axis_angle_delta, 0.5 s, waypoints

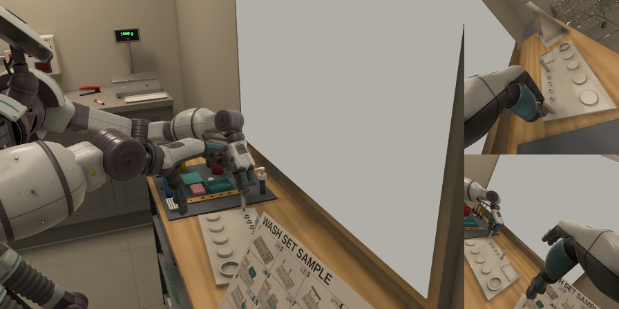R 568 -373 349, 39 25 -88, 75 46 47, 119, tips 21 -14 152, 30 130 154, 6 130 155. L 746 82 98, 1 -2 -100, -27 96 -2, 2, tips 21 -43 153, 24 -75 155, 9 -56 79. Base. Camera 488 -1261 762, 16 92 -36, 98 -19 -5

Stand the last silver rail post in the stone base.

right position: 0.0 0.0 0.0; thumb: 0.0 0.0 0.0; index: 0.0 0.0 0.0; middle: 0.0 0.0 0.0
left position: 0.0 0.0 -1.1; rotation: -0.90 -0.42 0.05 0.3; gripper: 0.0; thumb: 0.1 -1.3 -0.4; index: 0.2 1.3 -0.4; middle: 0.0 0.0 0.0
